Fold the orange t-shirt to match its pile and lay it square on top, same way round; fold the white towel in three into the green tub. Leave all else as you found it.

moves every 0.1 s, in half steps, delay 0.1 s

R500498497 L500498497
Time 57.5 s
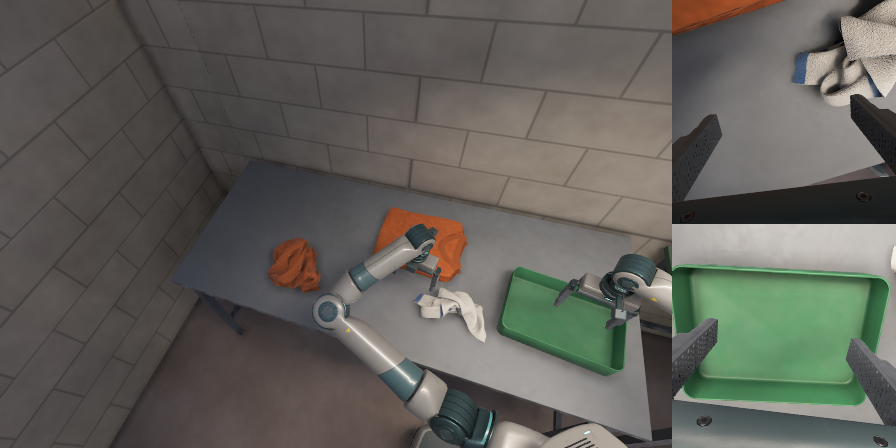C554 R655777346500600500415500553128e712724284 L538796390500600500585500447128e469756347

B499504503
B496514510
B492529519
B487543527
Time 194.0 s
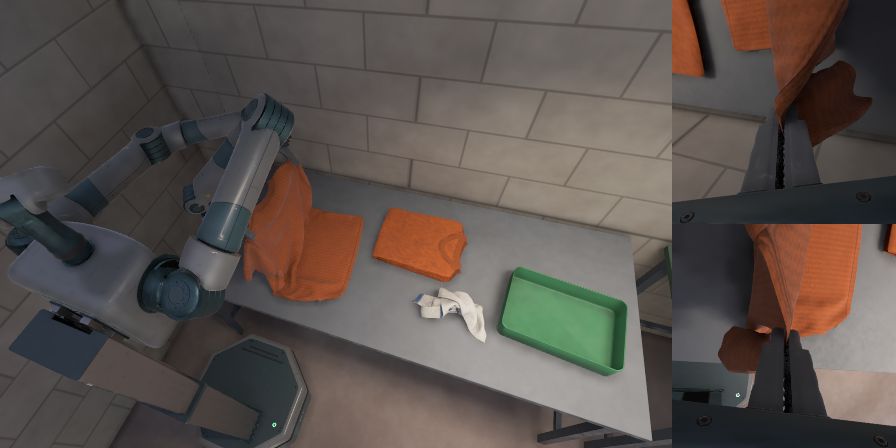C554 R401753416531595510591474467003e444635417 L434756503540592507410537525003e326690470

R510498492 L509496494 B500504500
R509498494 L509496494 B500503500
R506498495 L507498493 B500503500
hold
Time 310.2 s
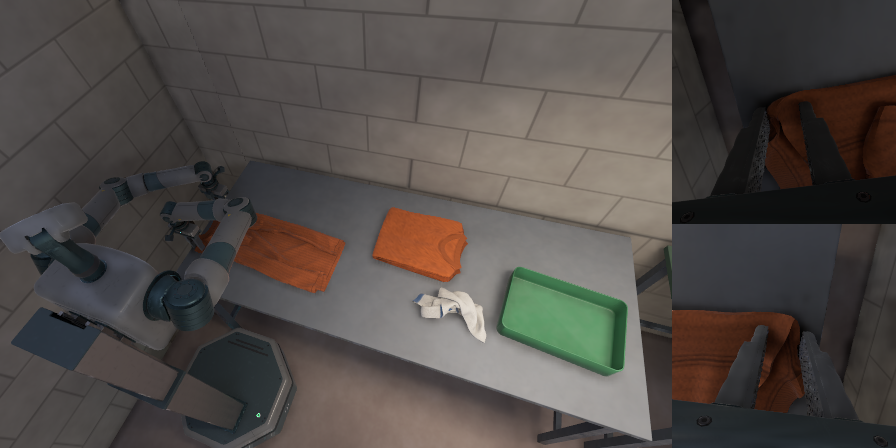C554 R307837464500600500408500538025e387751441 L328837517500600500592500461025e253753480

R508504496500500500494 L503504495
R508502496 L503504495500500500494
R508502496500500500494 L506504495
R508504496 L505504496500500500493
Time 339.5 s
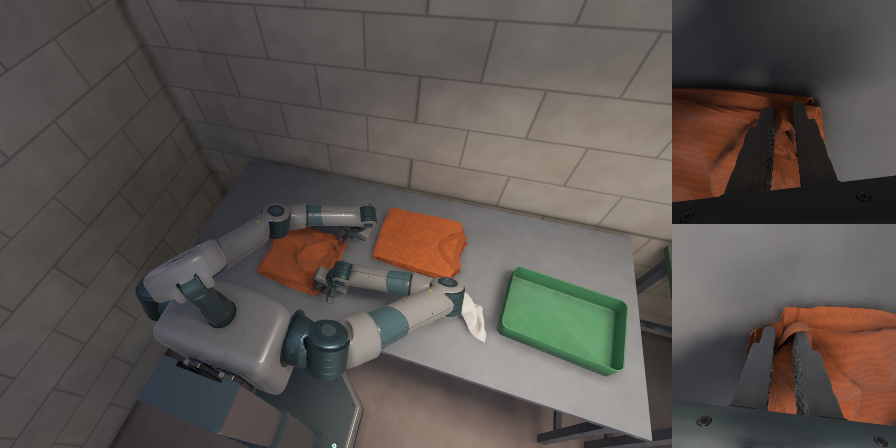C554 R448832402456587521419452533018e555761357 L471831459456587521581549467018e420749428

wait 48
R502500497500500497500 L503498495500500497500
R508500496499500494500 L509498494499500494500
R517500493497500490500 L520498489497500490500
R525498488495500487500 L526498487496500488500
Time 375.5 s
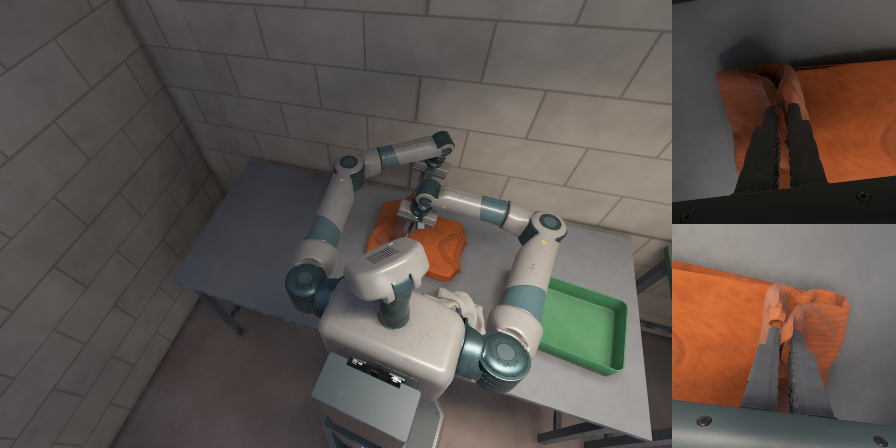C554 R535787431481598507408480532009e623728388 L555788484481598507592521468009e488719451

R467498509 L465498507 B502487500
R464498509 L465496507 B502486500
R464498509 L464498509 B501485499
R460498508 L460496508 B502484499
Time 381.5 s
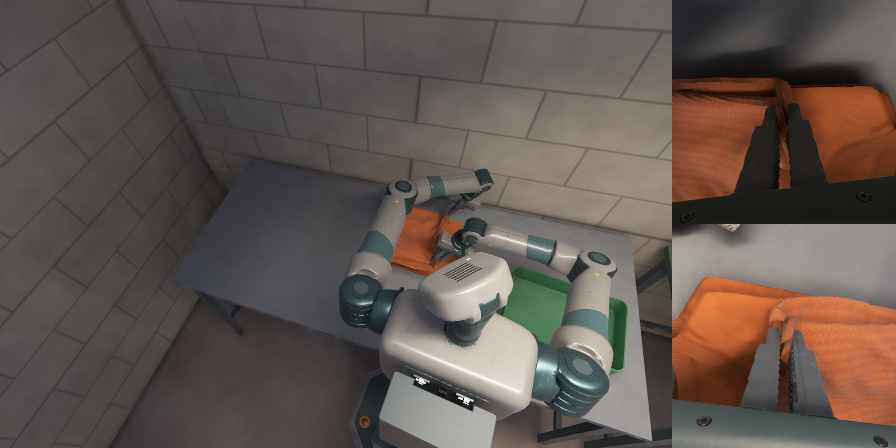C554 R564820421465593512412463530009e660753368 L582820474465593512588537470009e528737436

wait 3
R509506491497498490500 L510506492497500490500
R519514487493498478500 L522512486492500480500
R525520481490498469500 L533520481489500470500
R528520481488500465500 L533520481488500465500
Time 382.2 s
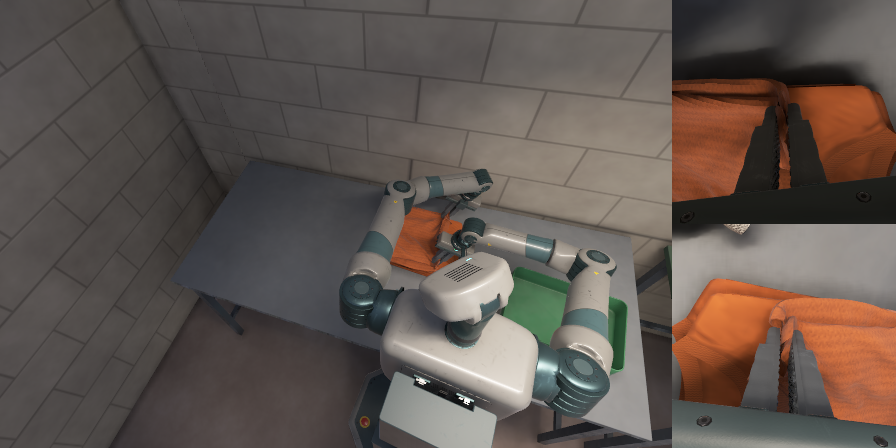C554 R566822419474596509409472531009e658751370 L585822473474596509591528469009e526738436

R523514484491500471500 L525514486
hold
L507500493499500492500
hold
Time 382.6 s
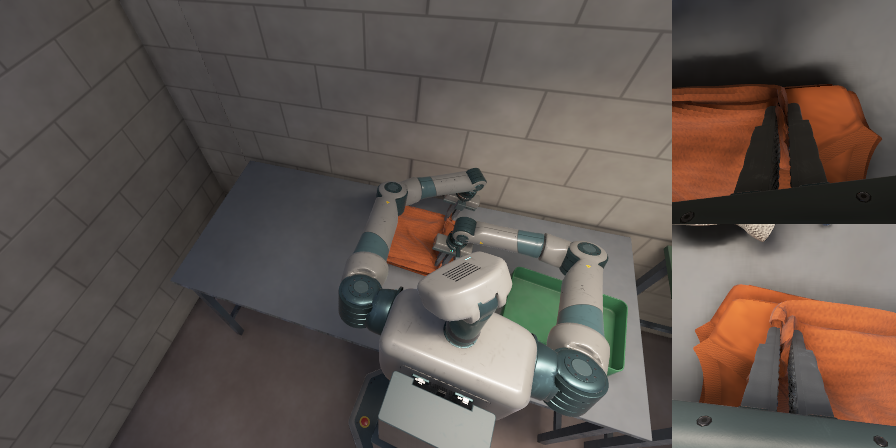C554 R569823418483598506407482531009e654748373 L588823471483598506593518468009e521740437

hold
R500498497
hold
R500500497 L501502498
R500504497 L501504498
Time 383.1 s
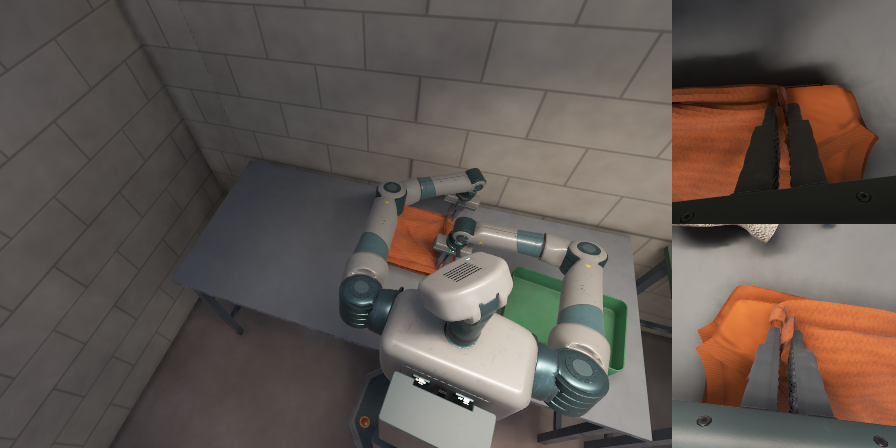C554 R569823418484598506407483531009e654748374 L588823471483598506593518468009e520740438

R500506497 L501508498
R500508497 L500508497
R500508497 L500508497
R500510497 L500508497
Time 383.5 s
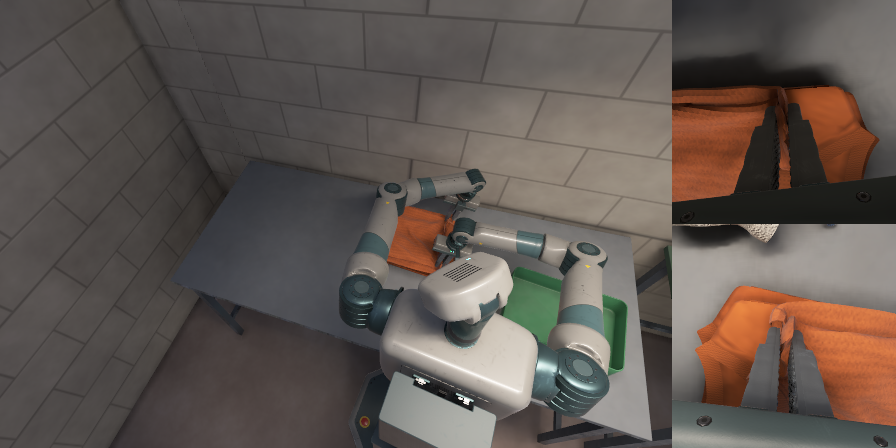C554 R569825418483598506407482531009e654749373 L588825471483598506593518468009e521741437

R500510497 L500510497
R500510497 L500512497
R501496498 L500496497
hold
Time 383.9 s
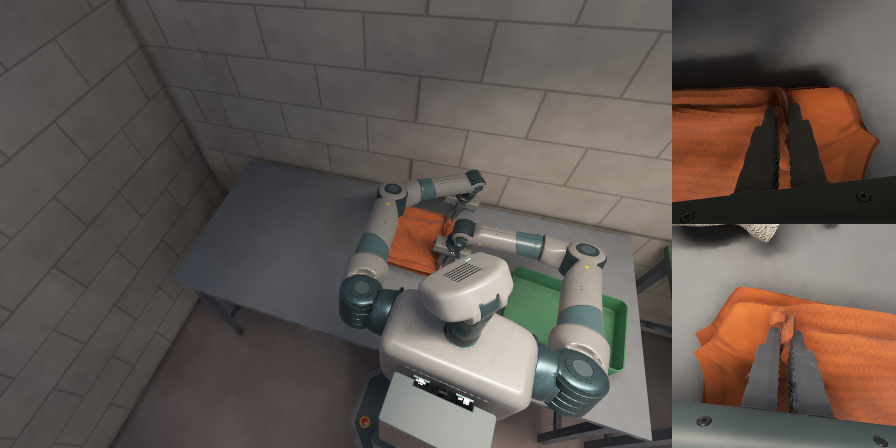C554 R569826417483598506407482531009e654749373 L588825471483598506593518468009e521742437

hold
R500498497
R500498497
hold
hold
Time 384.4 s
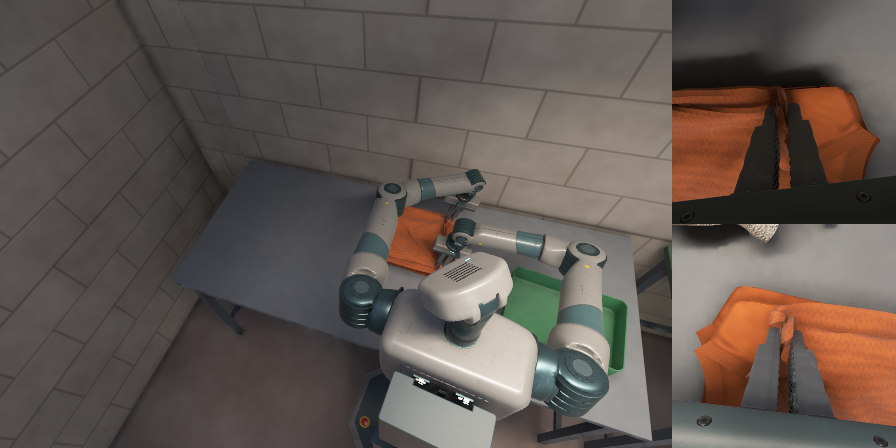C554 R569825418484598506407483531009e654749373 L588825471483598506593518468009e521741437

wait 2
R502496497498500496510 L502498497496500495510
R505492496497500490512 L505494496495500489512
R508490496495502487500 L508494496493500485500
R508490496494502484511 L508492496494500484511
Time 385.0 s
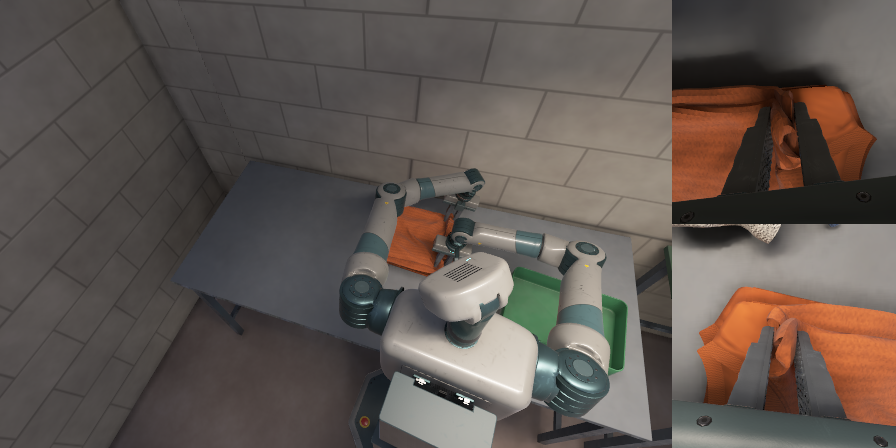C554 R569824417487599505406486532021e653748375 L589824471487599504594514468021e519742438

R512492494494502481500 L509494494495500482500
R516494492494500481512 L516494492495500482512
R521496491494500481500 L521494491494500481500
R527496490494500484500 L524496490494500484500
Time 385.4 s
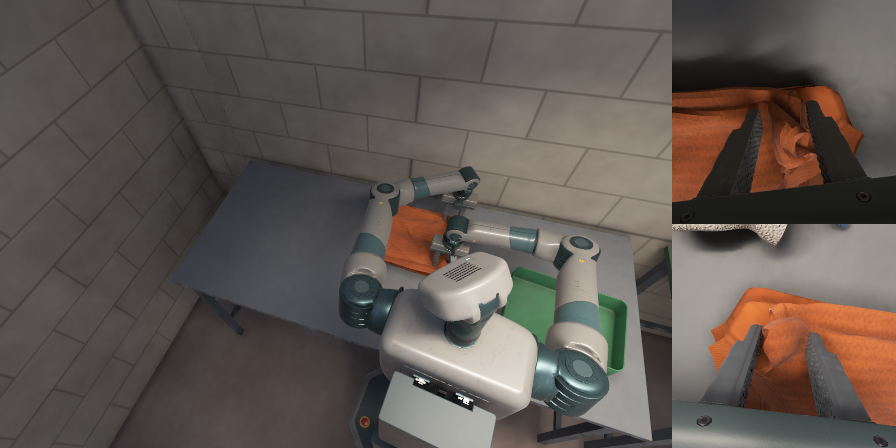C554 R572824416497600501406497533044e649745378 L591824470497600501595503467044e515743438

R521496491496500488500 L521496491495500487500
hold
hold
hold
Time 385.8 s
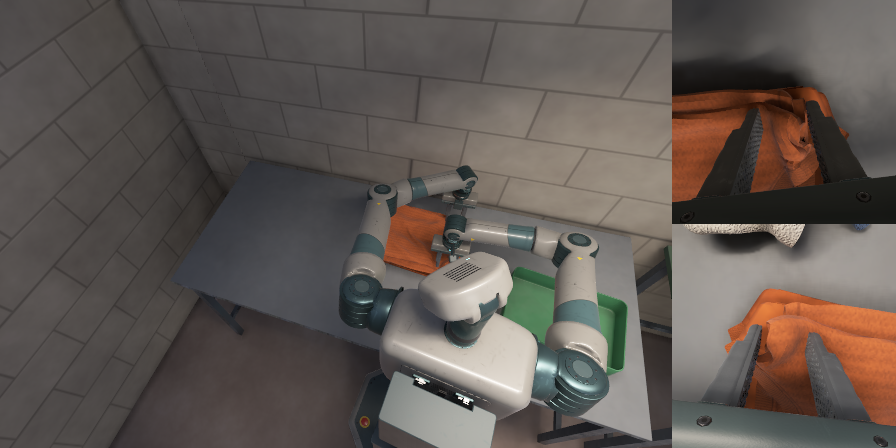C554 R574823416501600500405501533044e648743379 L593824470501600499595498467044e514744438

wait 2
R505498496498500499500 L505498496
R511498495 L510498492500500497500
R520498492498500496500 L520496489499500494500
R530498489497500493500 L529496486500500493500
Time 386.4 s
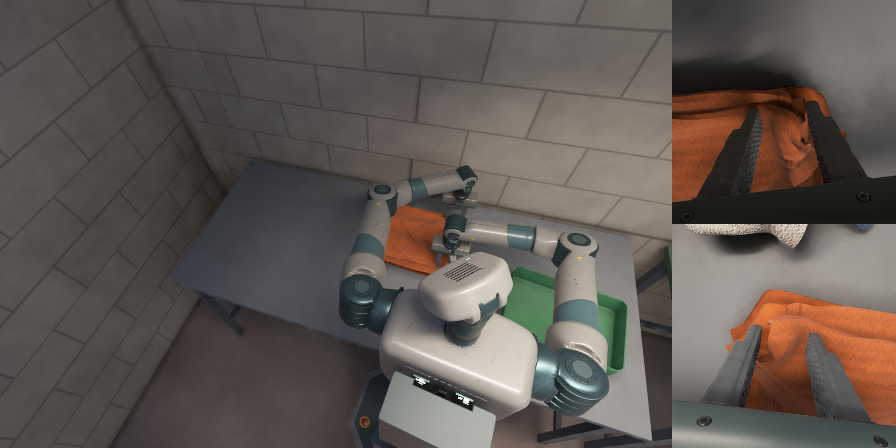C554 R575823415502600499405502533044e649743378 L594824469502600499595497468044e514744438

R538496485499500492500 L539494483499500492500
R543496484497500493500 L544496482
R547496482 L545496481
R547494482 L545494481
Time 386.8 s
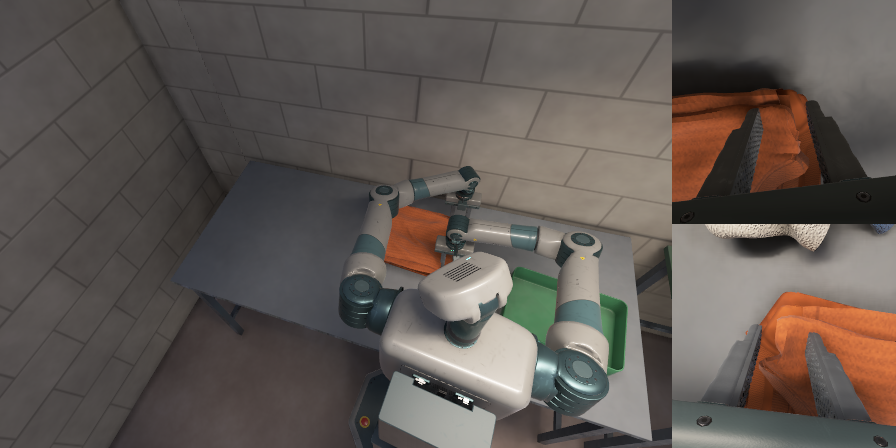C554 R580823414506600498406506533044e652742377 L599823467506600498594494468044e517745437

R541484483 L540484484
R534474487 L534472487
R524460490 L524460490e526474498
R515454493 L516452492502500501500
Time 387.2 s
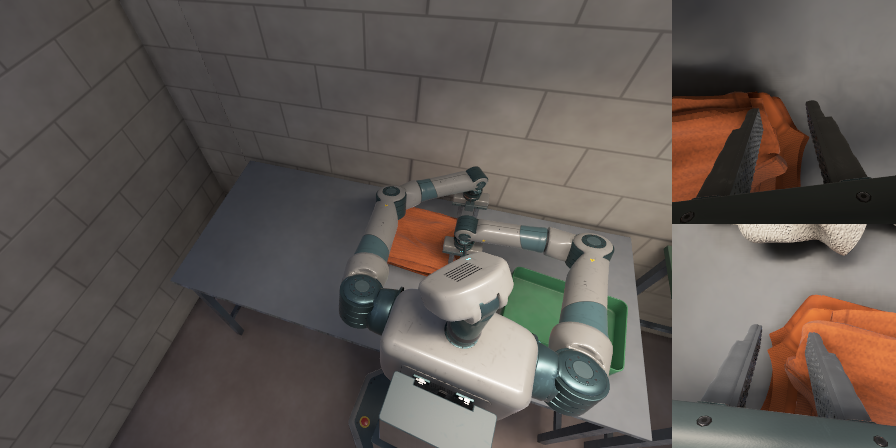C554 R587820411506600497406506532044e657739375 L606820465506600498594493468044e522743436

R508448496502500504500 L506448495502500504500
R501448498504500508500 L500446497504500508500
R497450498504500512500 L497448498504500512500
R497450498504500512500 L497448498505500513500
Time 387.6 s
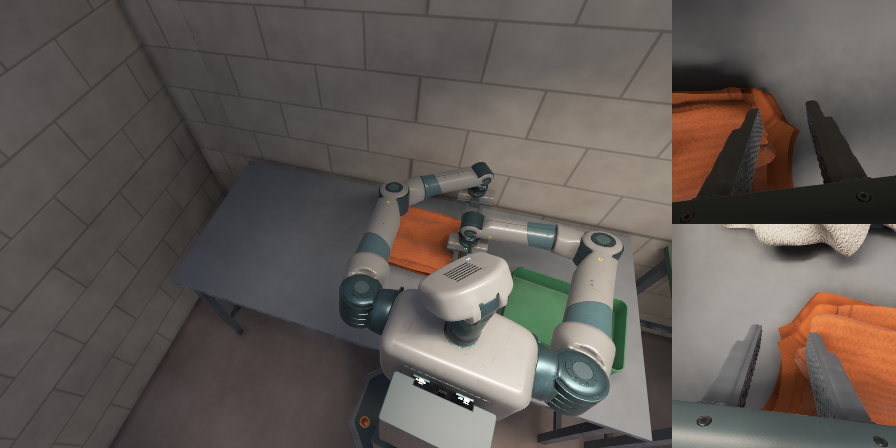C554 R588814411504600499406504533044e660735373 L607814465504600499595496468044e524738437

R496448499504500512500 L497448498505500513500
R496448499504500512500 L496448499504500512500
R496450499504500512500 L494450501504500512500
R496456499505500511500 L494456498502500511500
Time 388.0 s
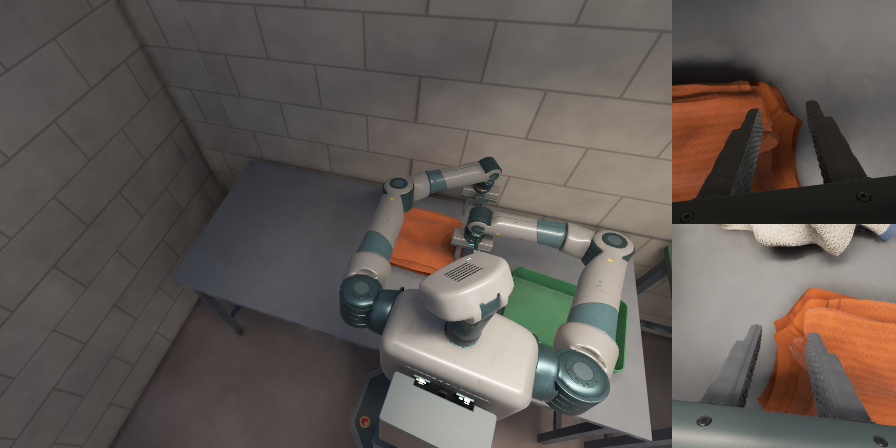C554 R587806411497600500405497533044e664732371 L607806465497600501595503468044e528733437

R496464499503500510500 L497464498503500510500
R497474498503500507500 L497472498
R498484499 L497482498
R498490499
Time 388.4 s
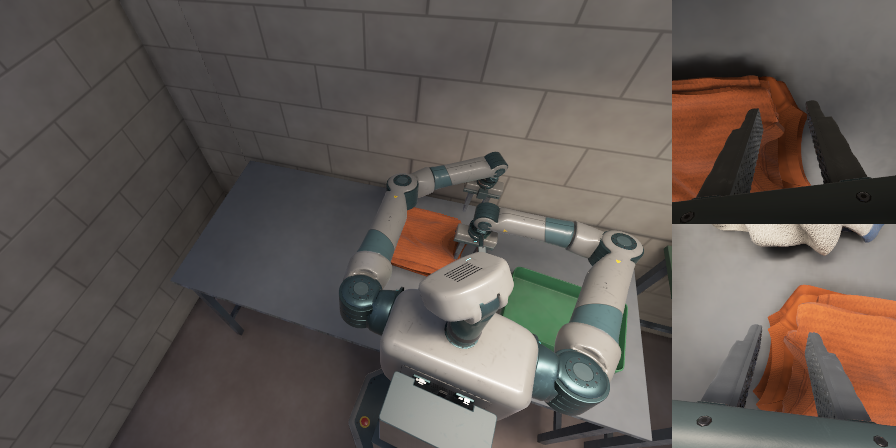C554 R587801411492600502406492533044e667731370 L606801465492600503594508468044e530730436

hold
hold
hold
B499500500
B492501503
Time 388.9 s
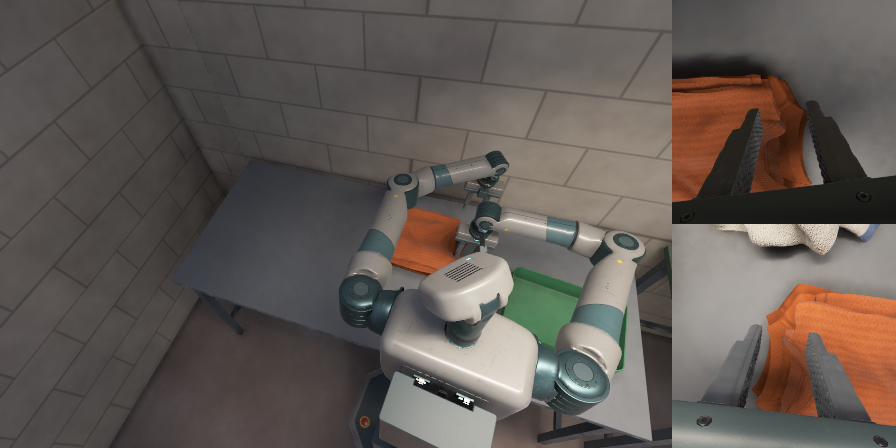C554 R587800412492600502406492532044e667731369 L606800465492600503594508468044e530730436

B478502509
B461503515
B448504520
B441505522
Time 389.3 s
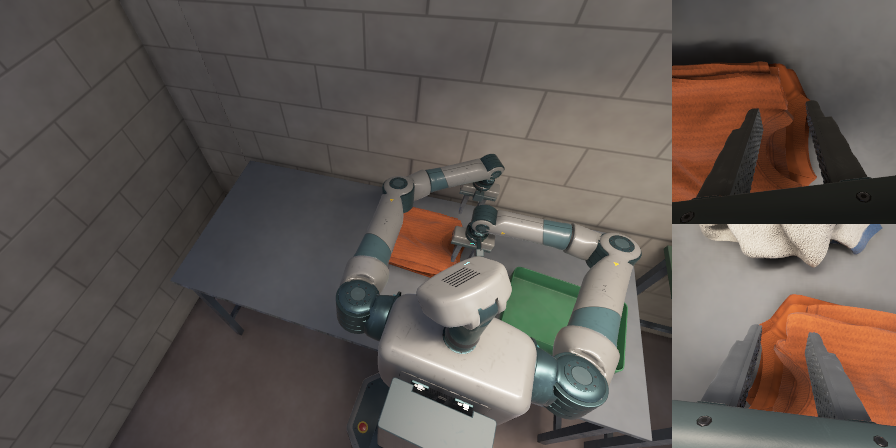C554 R579801405491600502405491530044e657730362 L596801458492600502595509470044e517730425

B440506523
B446505521
B457504517
B471502511
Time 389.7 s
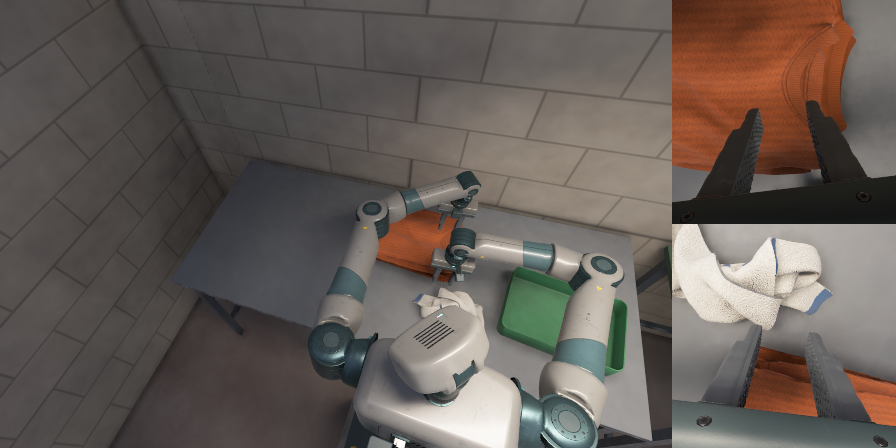C554 R558800383492600502403492523044e642731350 L572800438492600502597508477044e500730403

hold
hold
hold
hold
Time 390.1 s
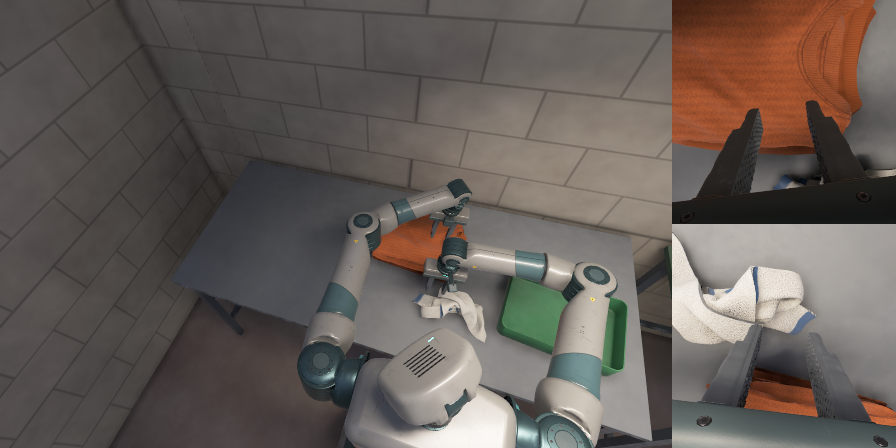C554 R557800382492600502403492523044e640731348 L570801437492600502597508478044e498730400

hold
hold
hold
hold
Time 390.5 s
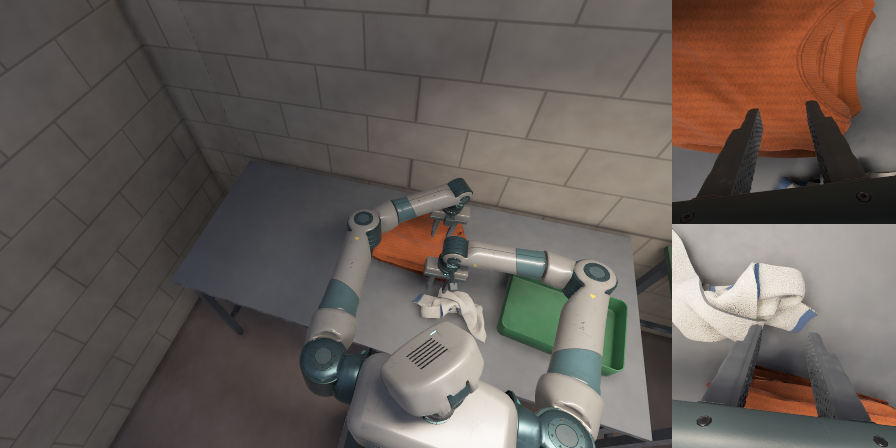C554 R556800381492600502403492522044e640730348 L569800436492600502597508478044e497730400

hold
hold
hold
hold
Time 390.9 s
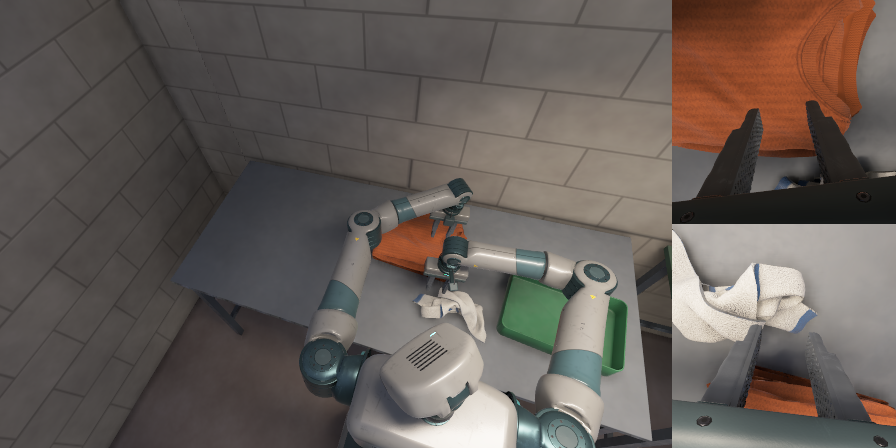C554 R557800382492600501403492523044e640731348 L570801437492600502597508478044e497730400

R505496489500498500500 L487494491500502500500
R513494482501496498500 L473492486498506499500
R526492470500492497500 L451488476500512497500
R535488456501488496500 L434486466498518496500
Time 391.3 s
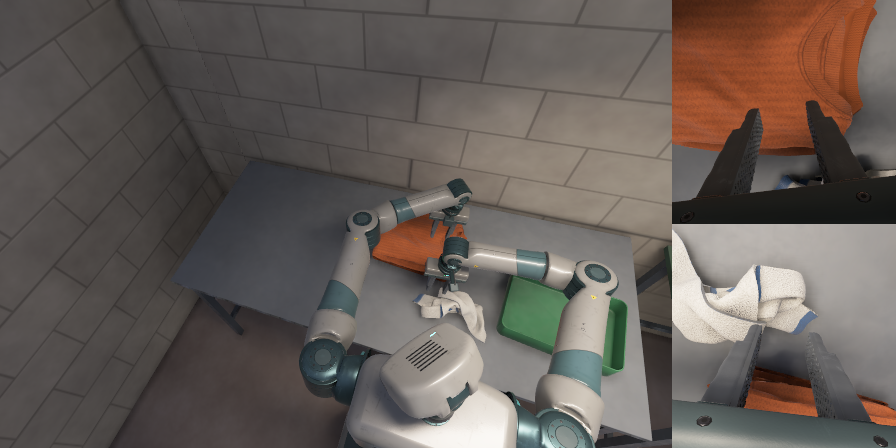C554 R558800380492600502403492521044e642730347 L567800435492600502597508475044e493730401

R549486444499484494500 L416484453499522494500
R558484435500482493500 L405484443496526495500
R564482433499482492500 L406486436496530495500
R569482433499480492500 L410488430496530495500e386504503
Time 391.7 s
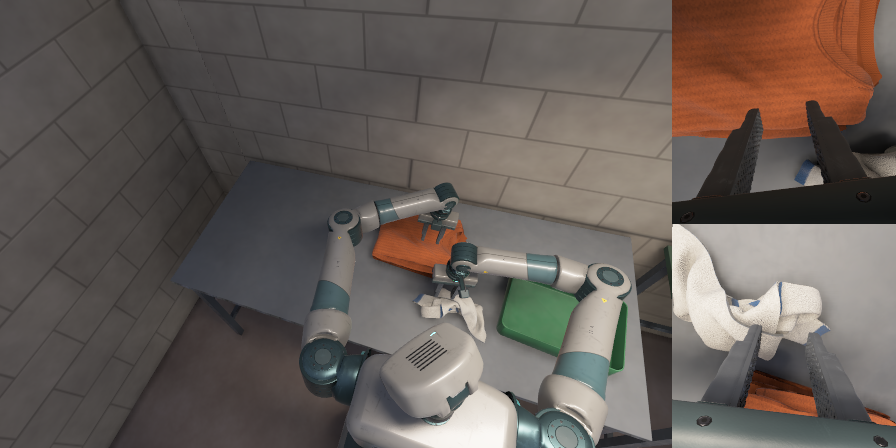C554 R565798373495600501401494514044e649728342 L556798429495600502594505465044e475731404

R572480436497480493500 L422492426495532494500e396506498
R576480441497478493500 L432496423495532494500e410504496
R578480445499478494500 L447500419496530495500
R580482449499476494500 L457504416497530498500
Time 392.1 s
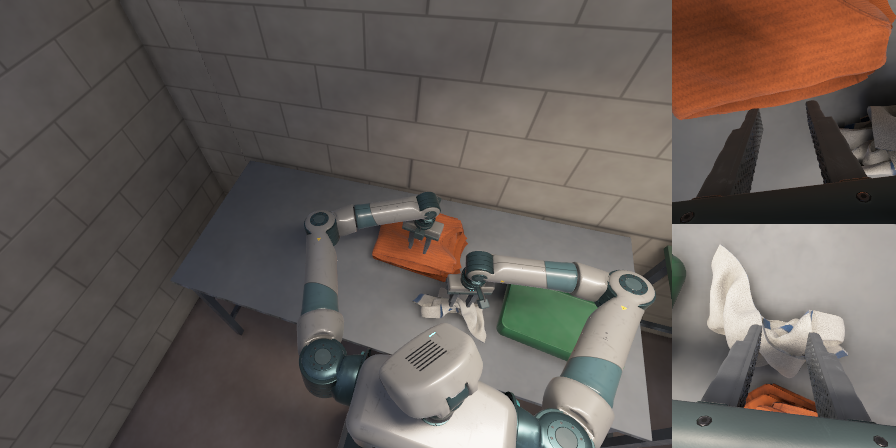C554 R576795363498600500400498503044e658725334 L544797419499600501587502450044e460731403

R581482451500476497500 L468516414498528499500
R581482454500474497500 L474530411497528500500
R581480457500474497500 L483548410497528500500
R580480459498472499500 L488562409497528500500
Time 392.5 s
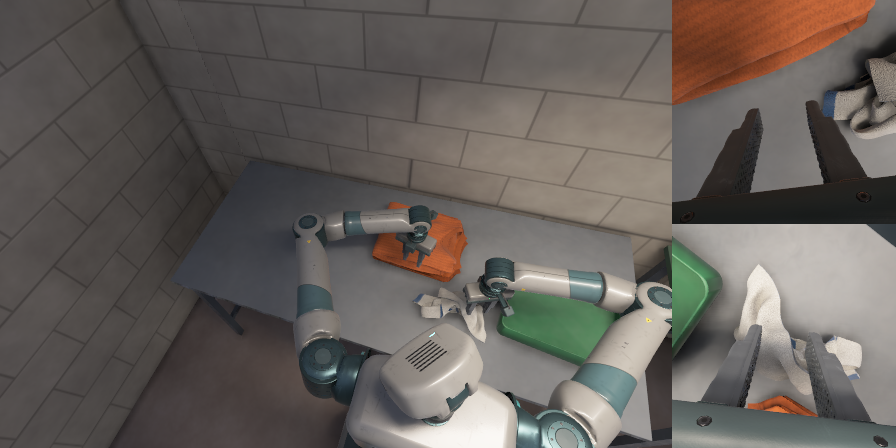C554 R588793356500600500401500490044e668722323 L539800406500600501578500438044e454734402

R577480464500474500500 L494568415500526500500
R569484468500478500500e547480426 L501566422500522500500
R556486476500482500500e534484441 L505554437500518500500
R541490480 L506544450500514500500
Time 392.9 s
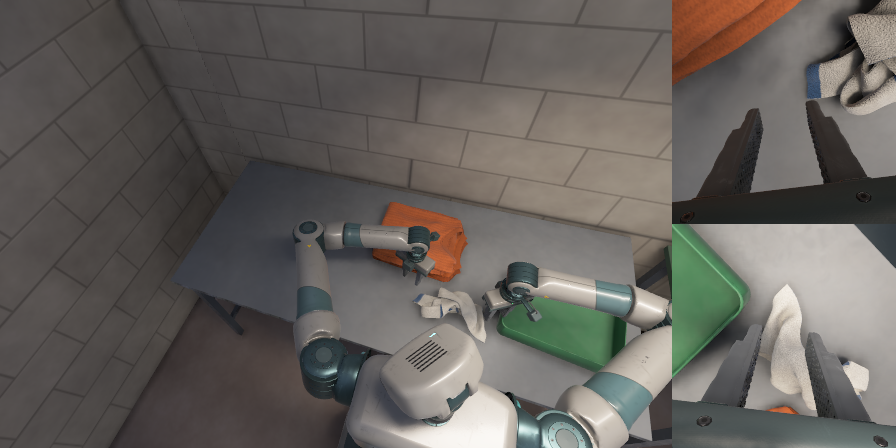C554 R601790351500600500403500476044e676720311 L539811392500600501568501427044e454741401

R525492488498492499500 L505526469
hold
hold
hold
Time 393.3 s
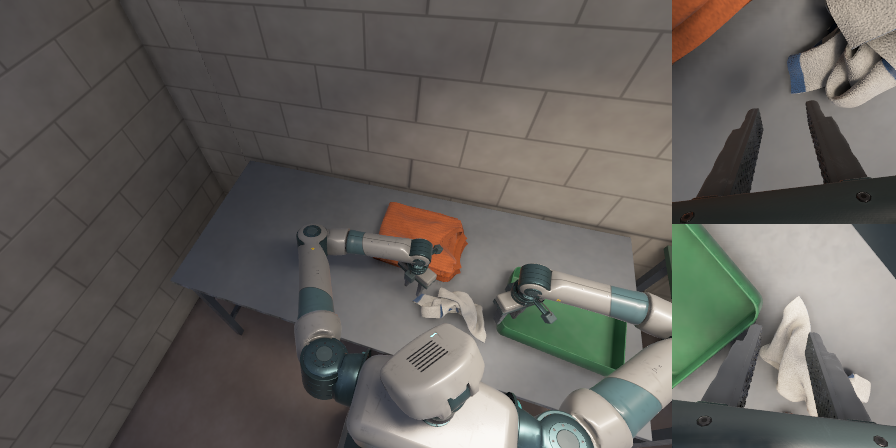C554 R604789349500600500404500472044e678719308 L539814389500600501566500425044e455743400

hold
hold
hold
R497498498
L497498500
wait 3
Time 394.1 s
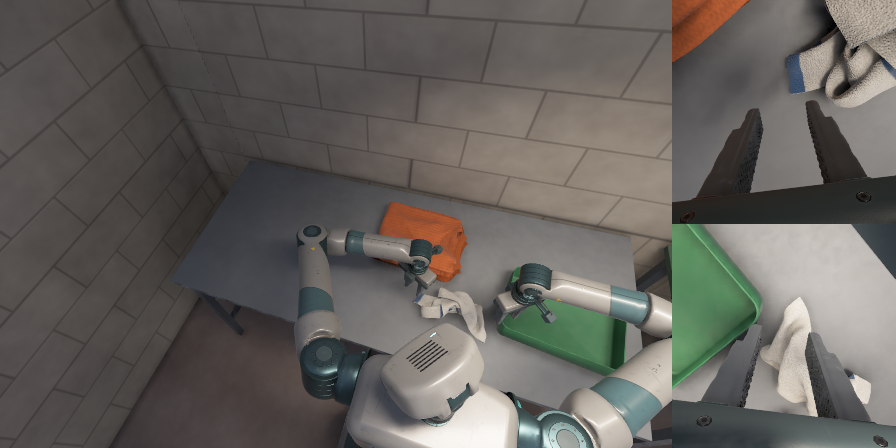C554 R604789349500600500404500472044e678719308 L539814389500600500566500425044e455743400

R497500498500504500500 L498496499500502500500
R497502498500510500500 L498492496503504500500
R497504498500520500500 L498486496506508499500
R497508498502530501500 L497480493510510497497
R495510497503538500500 L497476493514514498500
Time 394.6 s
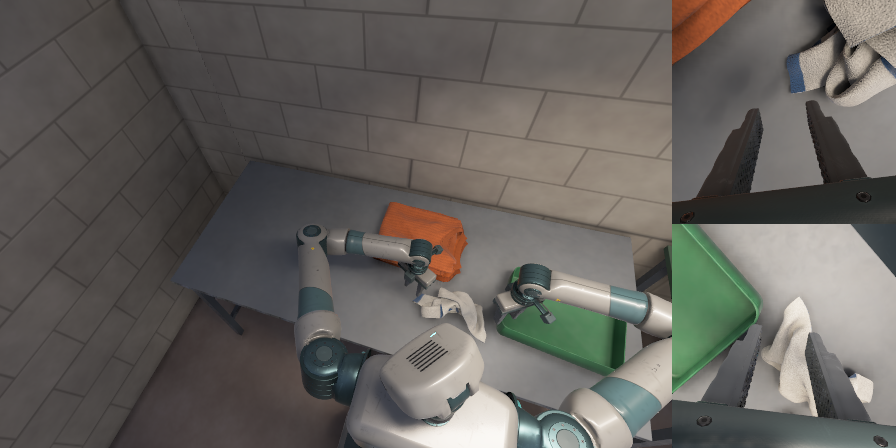C554 R604790349500600500402500480044e678720308 L539813389501600503563502423041e455743400

R495514497501546498500 L497472490515516496500
R495516497500550500500 L497472490517518497500
R495518497500552500500 L497472490518518495497
R493520495500552500500 L499476492518518495500
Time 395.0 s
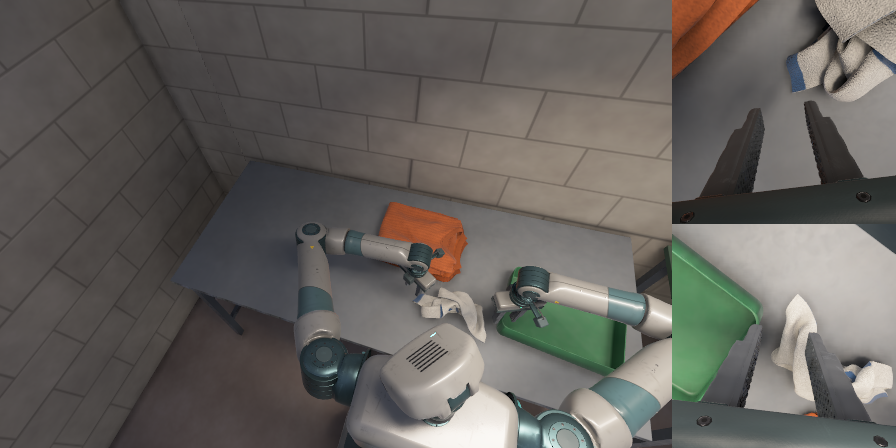C554 R603792349500600500400500501044e677722308 L539809388503599510557506418038e455740401

R493520495500552500500 L500476490518518495500
R493522495500552500500e497514505 L500478490518518498500
R492522497500552500500 L500480490518518498497e508484506
R494524498502552501500 L500484490518518498500
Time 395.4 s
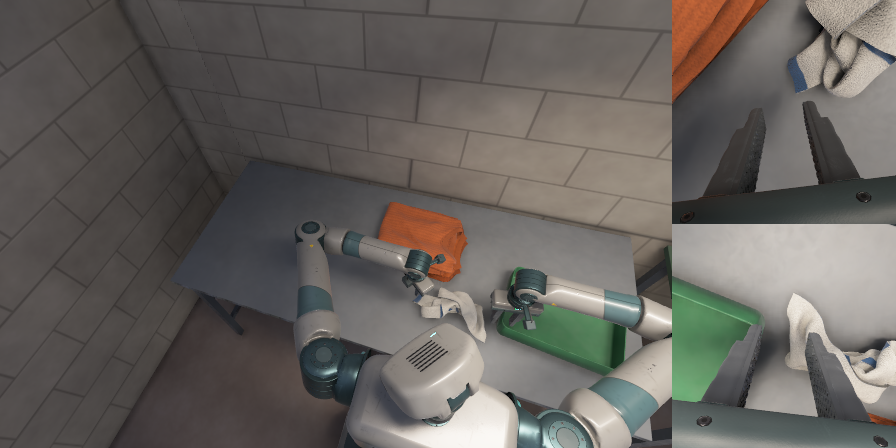C554 R602796349500600500404500528044e677724309 L539806386506598519550513414035e455739401

R494524498502552501500 L501484491518520495500
R494526498500552500500 L502486490518520495500
R492526497500552500500 L502488490518520495497
R492526497500552500500 L502490490518518495500
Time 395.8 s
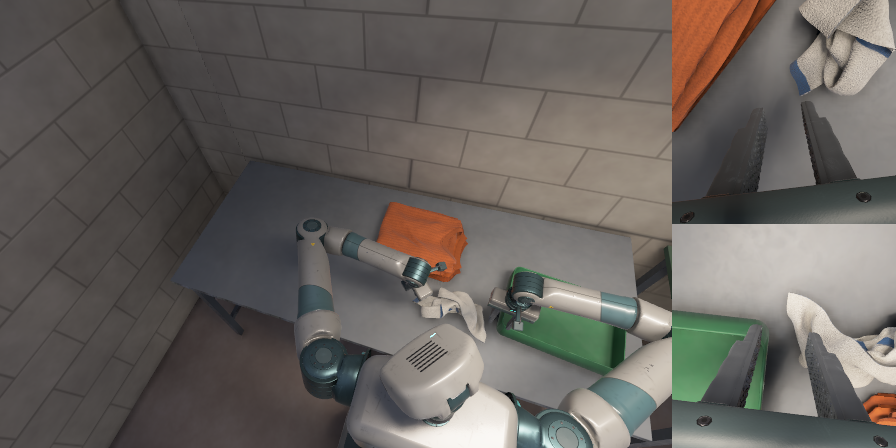C554 R602800349500600500415500553044e677727309 L539804385510596527541521411032e456737402

R492526497501552498500 L501492491518518495500
R492526497500552500500 L503492492517518497500
R492528497500552500500 L504492491518518498500
R492528497502552501500 L506494492520520497500
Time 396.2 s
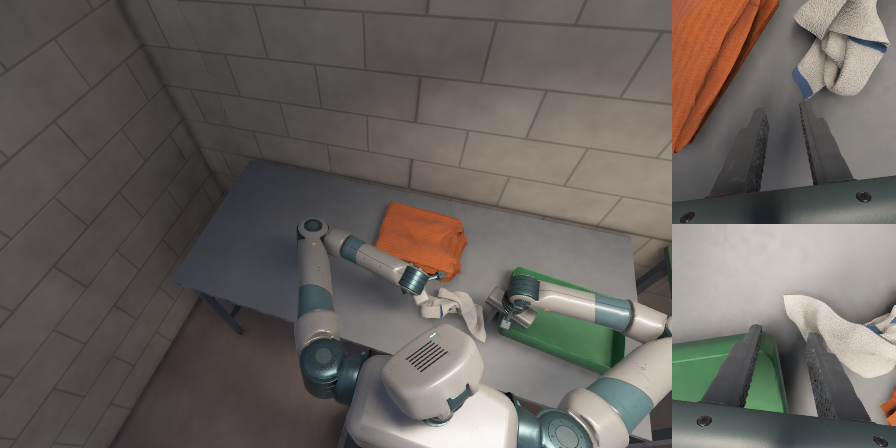C554 R601804349500600500436500577044e676731310 L540803384516592536532530410032e456737402

R492530497500552500500 L507496490520520497497
R492530497500552500500 L510498490521522495500
R492532497500552500500e493524503 L514500488521522495500
R491532499500552500500 L519504487522524496500
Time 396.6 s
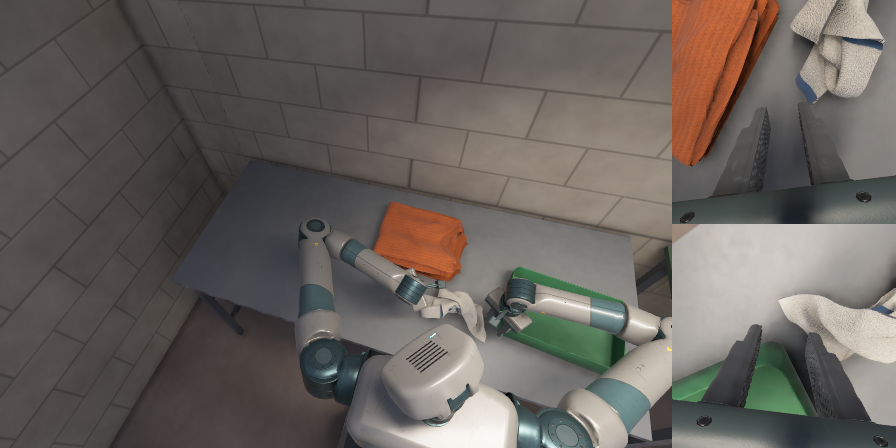C554 R600809348500600500459500591044e675736310 L541802383522587543523539411029e458738402

R491534499502552501500 L523506484522524496500
R491536499502552501500 L529508483523524494500
R491538499502552501500 L531510483523524494500
R491538499500552500500 L535514481523522494500e536524498
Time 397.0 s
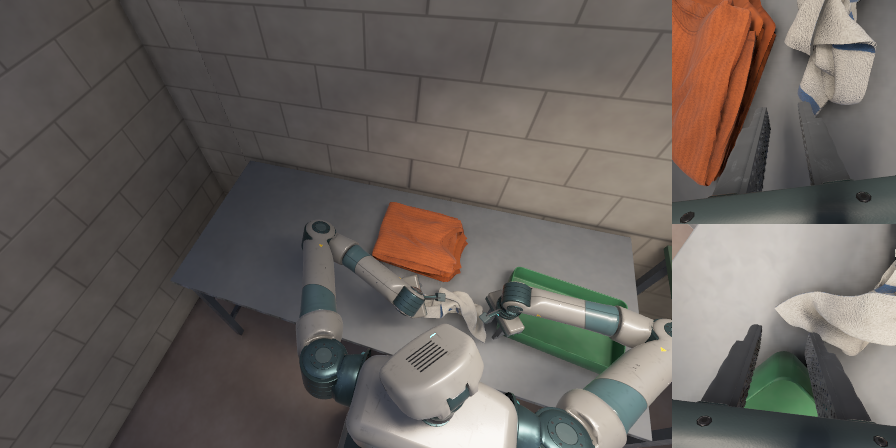C554 R599814348500600500482499598044e674740309 L545804381528582549514547413029e462742402

R490540500500552500500 L538516480522522496500e537522499
R490540500500552500500 L541520480522522496500e541524497
R490542500501552498500 L544520479522524496497
R491542499500552500500 L545524478523524494500
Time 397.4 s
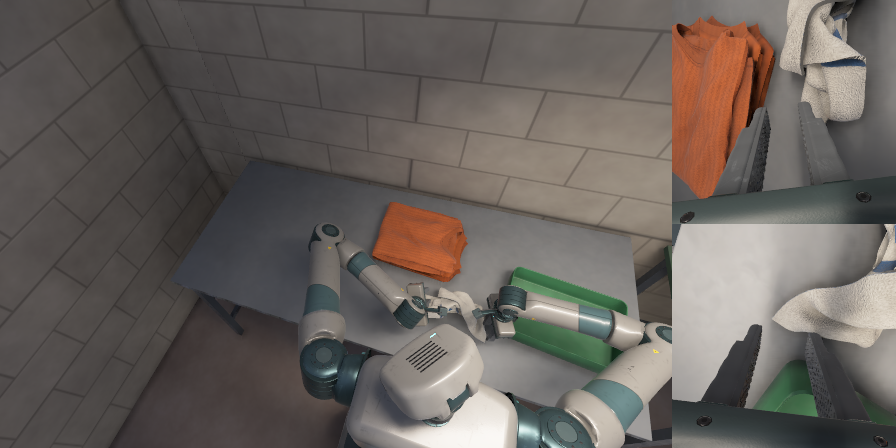C554 R598820349500600500510500600044e672746309 L551806378536575555505557418029e468745401

R490542500500552500500 L546524476523524494500
R490540498500548500500 L543524477521522495500
R490536500502542501500 L539522479518520495500
R491530499500534500500 L533518484515516496500
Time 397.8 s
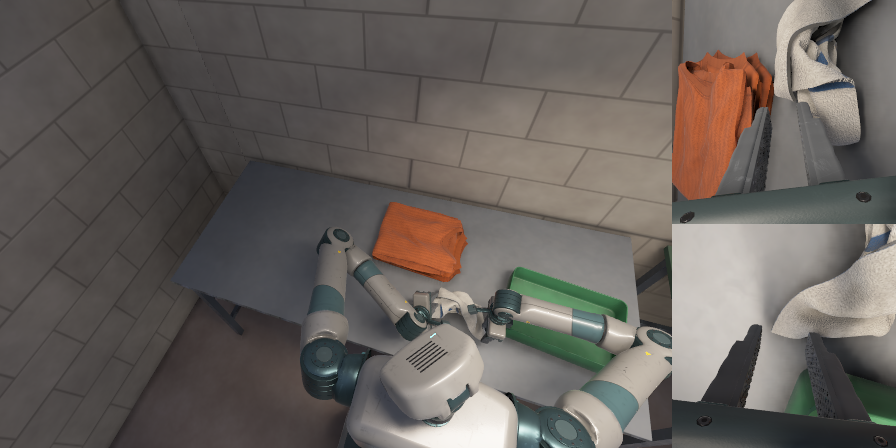C554 R596828348500600500538500593044e670752309 L559811375546567558496567426026e474750399

R493522500502526501500 L524514487510512497500
R496512499
L506504495503504500500
hold
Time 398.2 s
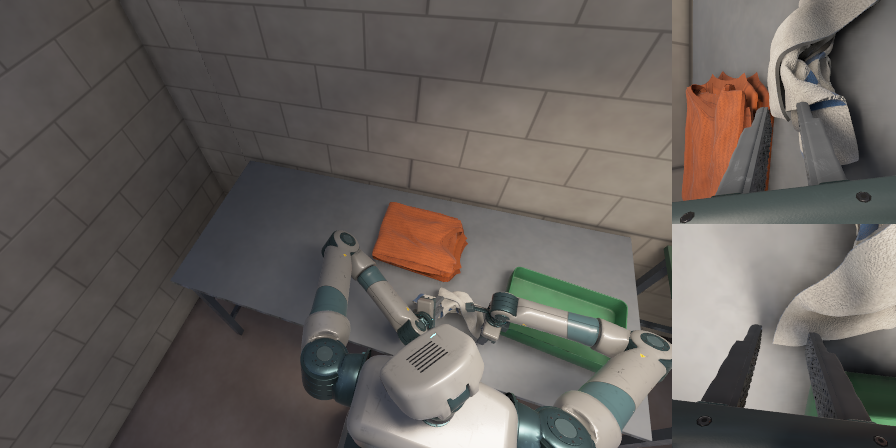C554 R596830349499600500548500588044e670755308 L562812374550564559493570429026e476753398

R498500499
hold
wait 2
R498506499502500497500
R497516500506500495500
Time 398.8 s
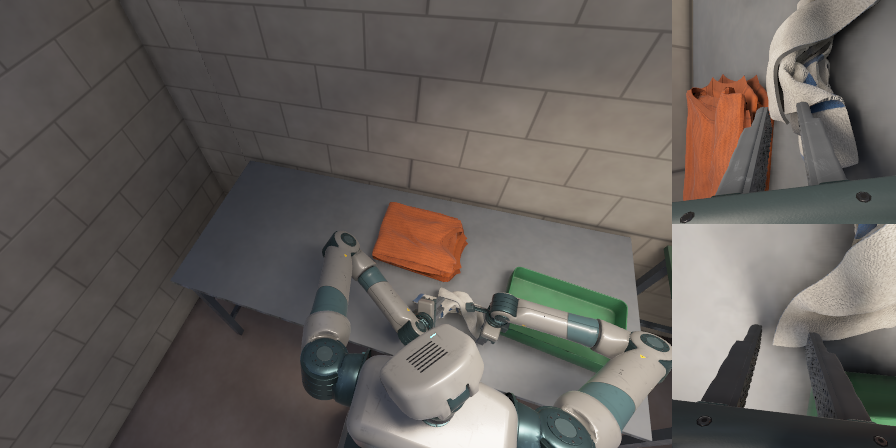C554 R596831349499600501548500588044e670755308 L562813374550564559493571430026e477753398

R497524500509500491500
R496526502510500492500
R497518500
hold
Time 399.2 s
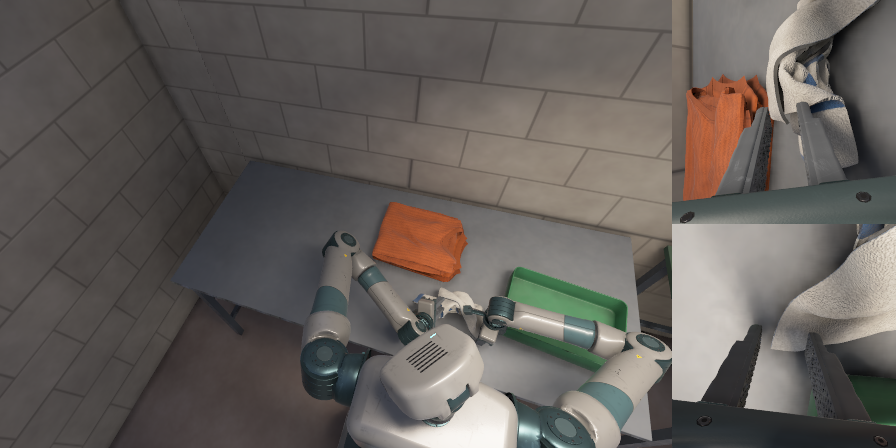C554 R595835349503600505548494587044e668758308 L562813374550564559493571430026e477753398

R498504499
hold
L498498499
hold
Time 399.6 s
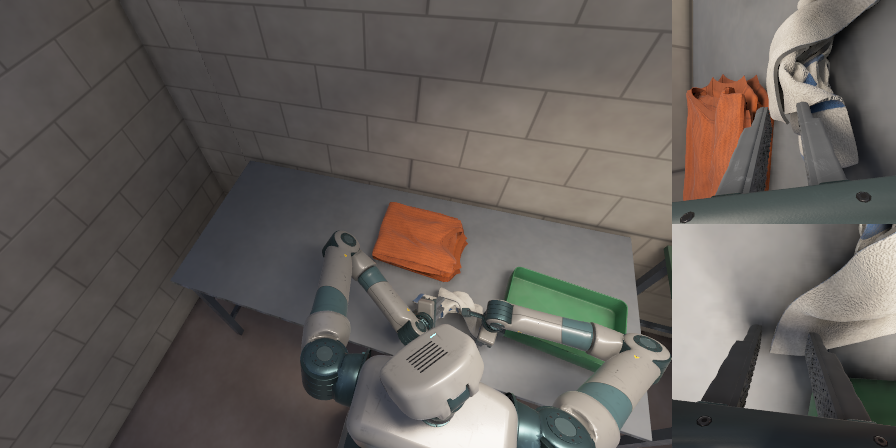C554 R595835349504600506548493587044e668758308 L562813374550564559493571430026e477753398

hold
R498500499
R498502499
R498504499
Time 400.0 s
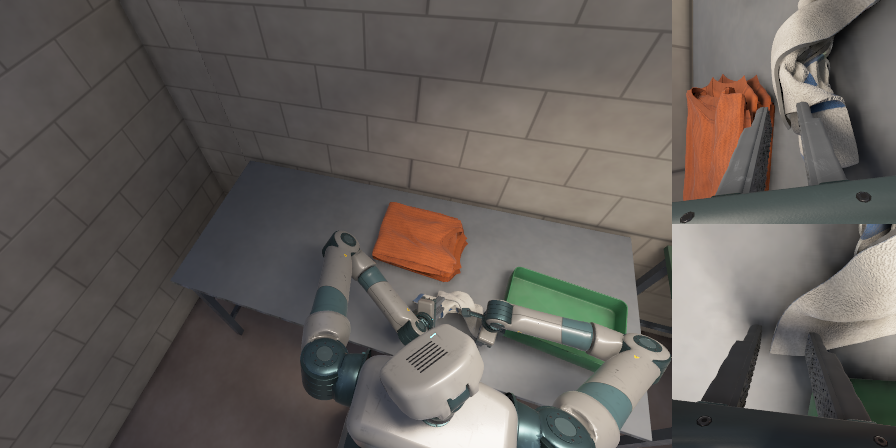C554 R595836349504600506548493587044e668758308 L562813374550564559493571430026e477753398

R498504499
R498504499
R498506499
R498506499
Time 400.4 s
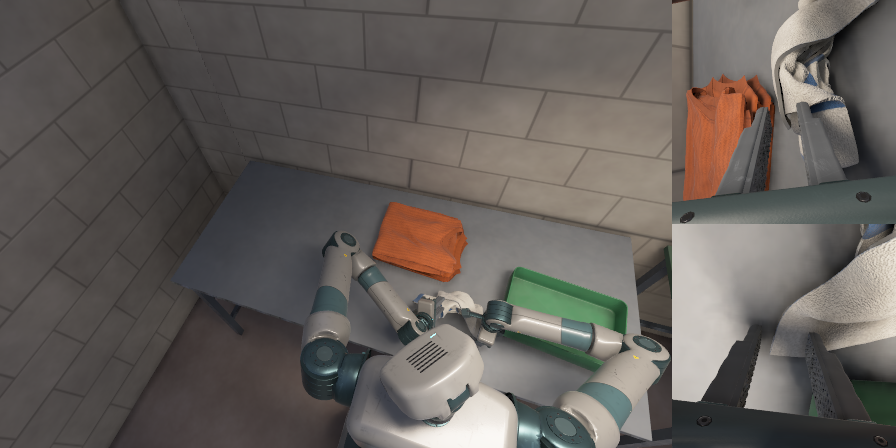C554 R595836349504600506548493587044e668759308 L562813374550564559493571430026e477753398

R498506499
R498506499
R500506500
R500506500
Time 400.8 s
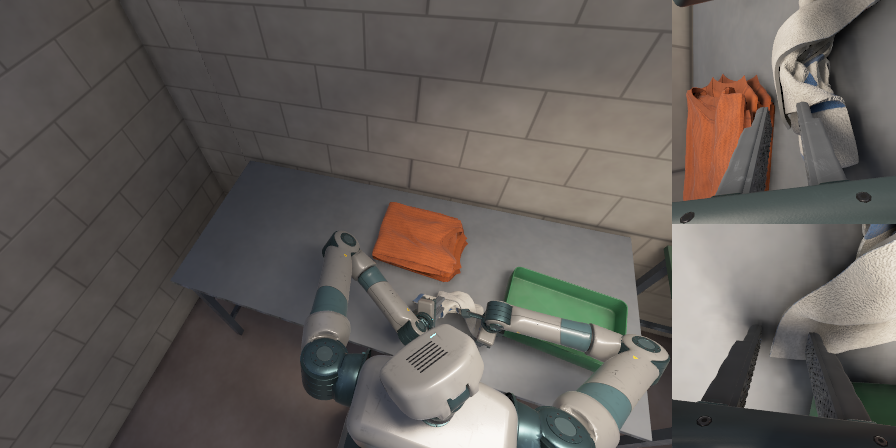C554 R595838349504600506548493587044e668759307 L562813374550564559493571430026e477753398

R498506499
hold
hold
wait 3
R500504500
